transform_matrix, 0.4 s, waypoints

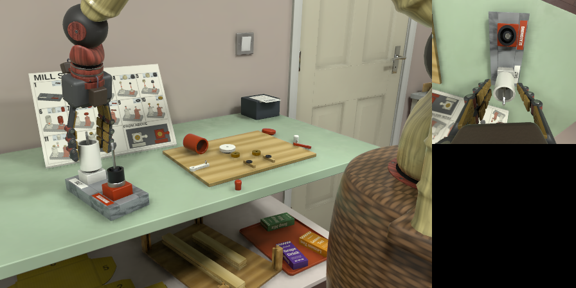R 641 388 971, 27 2 -96, -24 97 -5, 64. Camera -176 615 1253, 77 -55 -33, -59 -81 -2
matrix: -0.932 -0.240 0.272 0.641 -0.245 0.969 0.016 0.388 -0.267 -0.052 -0.962 0.971; gripper: 0.064

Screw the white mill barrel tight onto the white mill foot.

matrix: -0.940 -0.342 -0.002 0.645 -0.342 0.940 -0.003 0.390 0.003 -0.002 -1.000 0.980
